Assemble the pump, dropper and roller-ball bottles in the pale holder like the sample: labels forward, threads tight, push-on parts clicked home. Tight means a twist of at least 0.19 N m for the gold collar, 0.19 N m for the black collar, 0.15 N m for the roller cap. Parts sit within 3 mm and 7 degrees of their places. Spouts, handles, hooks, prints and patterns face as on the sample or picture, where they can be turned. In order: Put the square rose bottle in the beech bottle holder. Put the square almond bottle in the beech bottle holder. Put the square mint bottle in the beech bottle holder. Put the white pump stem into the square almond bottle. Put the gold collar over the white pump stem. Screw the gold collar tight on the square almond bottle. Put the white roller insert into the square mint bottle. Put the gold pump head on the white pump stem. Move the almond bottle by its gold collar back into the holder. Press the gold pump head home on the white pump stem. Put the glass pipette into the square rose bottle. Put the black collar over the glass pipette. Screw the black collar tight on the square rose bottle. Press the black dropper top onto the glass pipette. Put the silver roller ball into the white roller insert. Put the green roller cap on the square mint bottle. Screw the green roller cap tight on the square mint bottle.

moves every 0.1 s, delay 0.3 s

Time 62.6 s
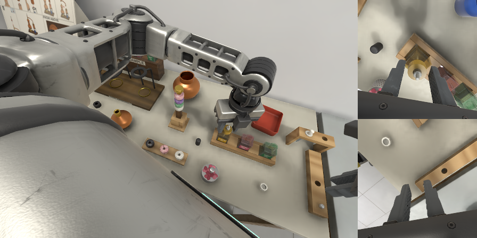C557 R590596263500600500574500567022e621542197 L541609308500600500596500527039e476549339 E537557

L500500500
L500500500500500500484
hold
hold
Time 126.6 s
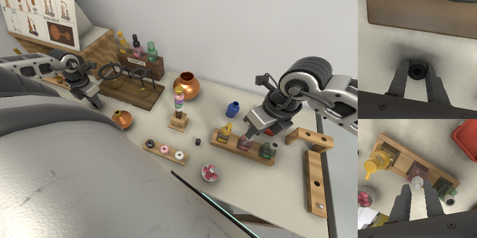C557 R558603300500600500593500538021e604550245 L415628349500600500588500453028e389545288 E537557

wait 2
R507497492 L502489500500499500500
R516494483 L506477500500497500500
R526495473 L521471498500494500500e499499498
R532498467500500500514 L536472498500491500500e502499508
R534504464 L545475499500490500500e504496517
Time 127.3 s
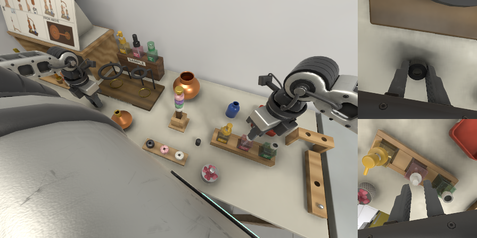C557 R563601296500600500593500538021e607549241 L417622349500600500590500456028e388544287 E537557

R534510464 L549478498499490500500e506491525
R533517464 L550481498499490500500e509484532
R533520465 L551483498500490500500e512479536
R533521466 L552485497500490499500
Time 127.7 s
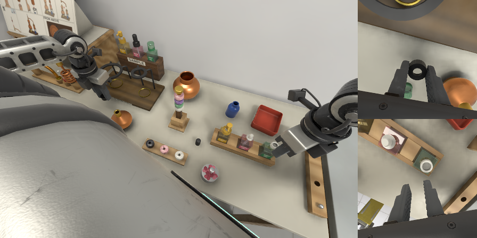C557 R577604280500600500593500538021e616548222 L437611348500600500595500470028e390542293 E537557

R533520465 L552485498500489499500
R532517465 L551484499500489500500
R531515467 L551485498500490500500
R525511474 L551486497500490499500
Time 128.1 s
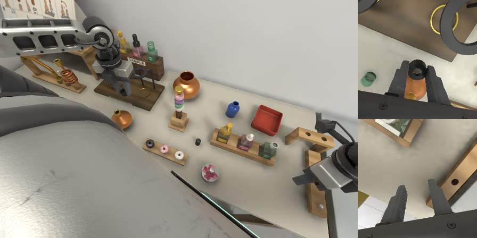C557 R592613264500600500593500538035e620548201 L459604347500600500599500485028e397534310 E537557

R517507482 L551485498500489499500
R509503491 L551485498500489500500
L551485498499490500500e544480529
L551486498500490499500
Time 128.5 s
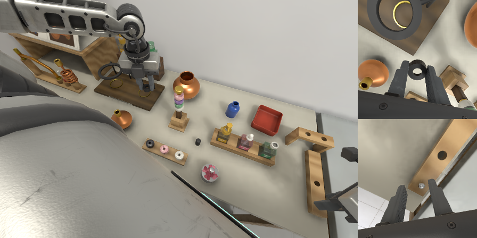C557 R600617255500600500593500538035e619545187 L479599346500600501600500498028e412527326 E537557

L551486497500489499500
L551488493500490500500
L551489490500490500500
L550492486500490500500
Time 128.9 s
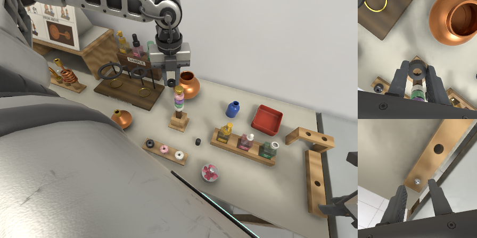C557 R601617254500600500593500538035e619545186 L502592345500600500599500514028e432520337 E537557

L549495482500490499500e550490505
L547499476500490499500e548493502
L545502472500490499500
L542505468500490500500
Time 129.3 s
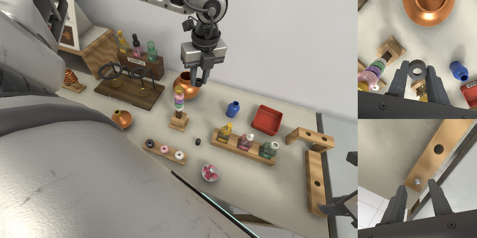C557 R601617254500600500593500538035e619545186 L524589338500600500596501529028e454515341 E537557

L538508465500489500500
L534511461500489499500
L531513460500490499500e542502488
L528515459500490500500e543499484
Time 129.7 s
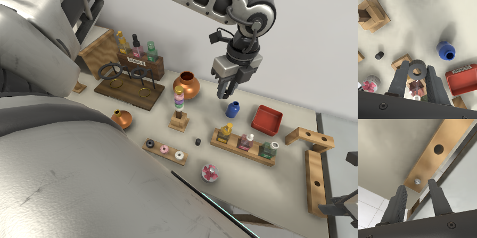C557 R601617254500600500593500538035e619545186 L544591322499600500589501546028e475516340 E537557

L525515460500491500500e539501483
L518511469500493499500
L511507481500495499500
L506504490
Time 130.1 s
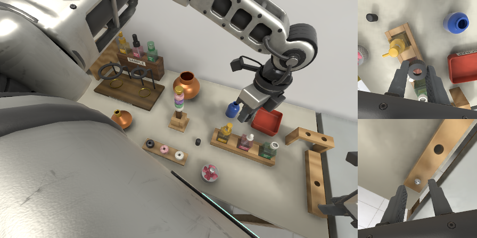C557 R601617254500600500593500538035e619545186 L554597307499600500583500556028e493516333 E537557

L504502495500499500500
L502501498
hold
hold
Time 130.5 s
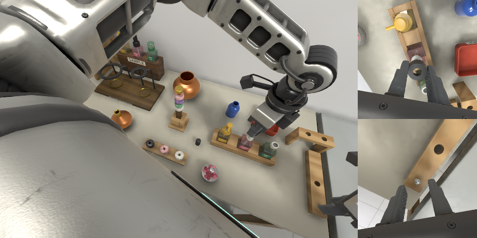C557 R601617254500600500593500538035e619545186 L558599301500600500580500560028e498517331 E537557

L499509500
L499518500
L500519500
L500513500
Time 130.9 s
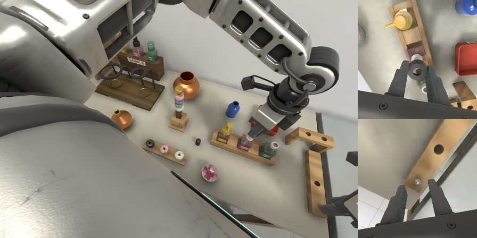C557 R601617254500600500593500538035e619545186 L558601301500600500580500560028e498518331 E537557

L500507500
hold
hold
hold
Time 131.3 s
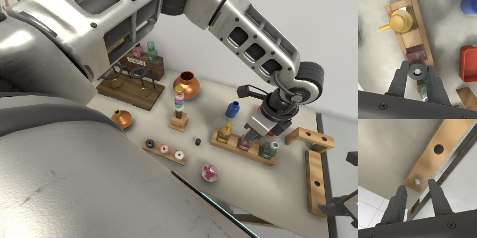C557 R601617254500600500593500538035e619545186 L558607301500600500580500560028e500522331 E537557

L500501500500510500500
L500502500500529500500
L500502500500541500500
L500502500500545500500
L500502500500546500500
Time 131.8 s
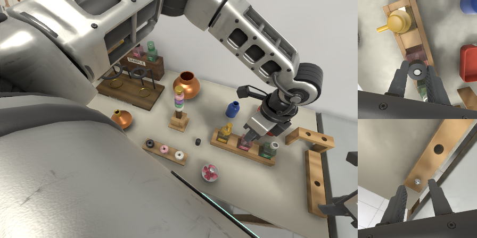C557 R601617254500600500593500538035e619545186 L558607301500600500590500543028e499523331 E537557

L500501500500546500500
L500501500500546500500
L500502500500546500500
L500502500500546500500
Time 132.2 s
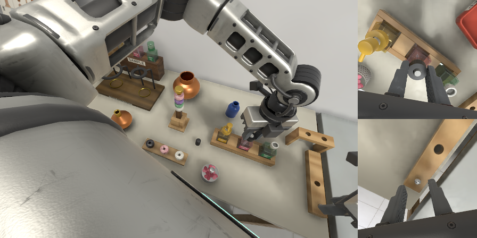C557 R601617254500600500593500538035e619545186 L558608301500600500599500485028e499524331 E537557

L500501500500546500500
L500501500500546500500
L501501500500546500500
L501501500500546500500
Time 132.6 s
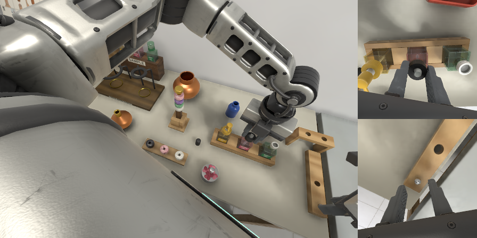C557 R601617254500600500593500538035e619545186 L558609300500600500567500425028e499526331 E537557

L500501500500547500500
L500502500500547500500
L500501500500546500500
L500501500500546500500
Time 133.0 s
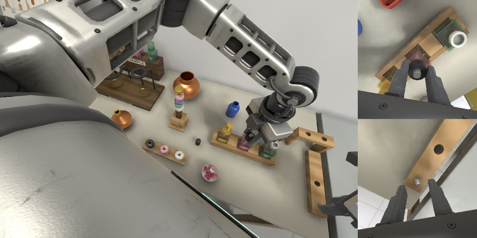C557 R601617254500600500593500538035e619545186 L558609301500600500504500400028e499527332 E537557

L500502500500546500500
L500502500500546500500
L500502500500546500500
L500502500500546500500
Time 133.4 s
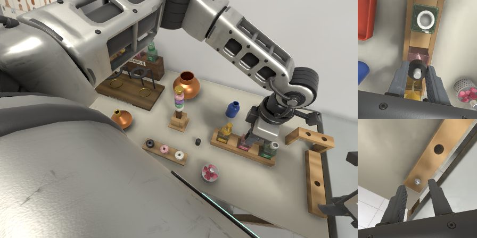C557 R601617254500600500593500538035e619545186 L558609301500600500432500427028e498528332 E537557

L500502500500546500500
L500502500500546500500
L500502500500547500500
L500502500500547500500
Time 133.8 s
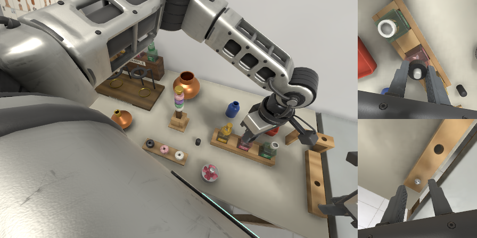C557 R601617254500600500593500538035e619545186 L558609301500600500401500487028e498529332 E537557

L500502500500546500500
L500503500500546500500
L500502500500546500500
L500502500500546500500
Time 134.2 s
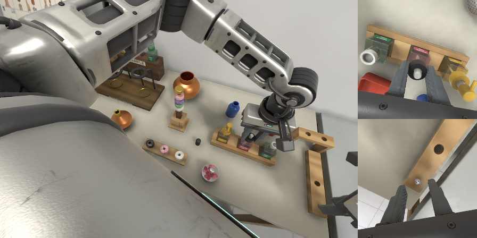C557 R601617254500600500593500538035e619545186 L558609301500600500411500546028e498530332 E537557

L500502500500546500500
L500502500500546500500
L500503500500546500500
L500503500500539500500
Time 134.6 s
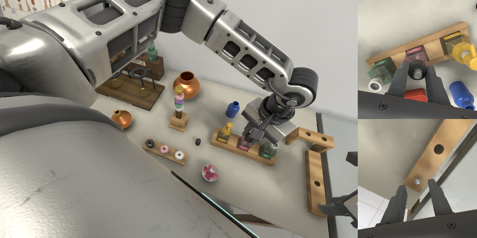C557 R601617254500600500593500538035e619545186 L558610301500600500461500592028e498530332 E537557

L500502500500522500500
hold
hold
L500501500500500500511
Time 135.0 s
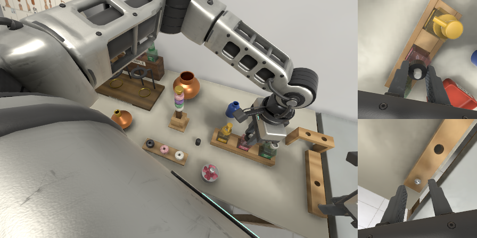C557 R601617254500600500593500538035e619545186 L558610301500600500522500598028e498530332 E537557

L500500500500496500500
L500500500500477500500
L500499500500457499500
L500500500500449499500
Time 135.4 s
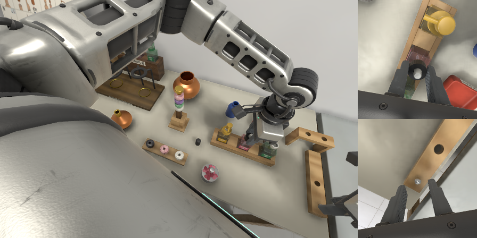C557 R601617254500600500593500538035e619545186 L558610301500600500521500598039e498530332 E537557

L500500500500447500500e501497500
L500500500500447500500
L500500500500447500500
L500500500500447500500
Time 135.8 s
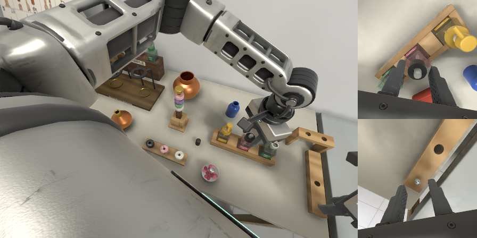C557 R601617254500600500593500538035e619545186 L558610300500600500462500592039e498530332 E537557

L500500500500447500500
L500500500500447500500
L500500500500447500500
L500500500500447500500e501497500
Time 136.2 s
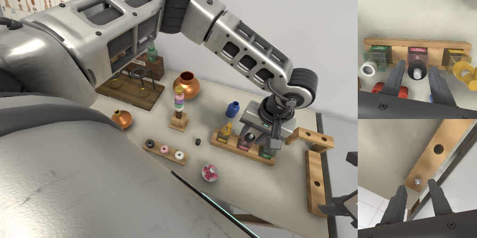C557 R601617254500600500593500538035e619545186 L558610300500600500404500527039e498531332 E537557

L500500499500447499500
L501500500500447499500
L500500500500446500500
L500500501500446500500
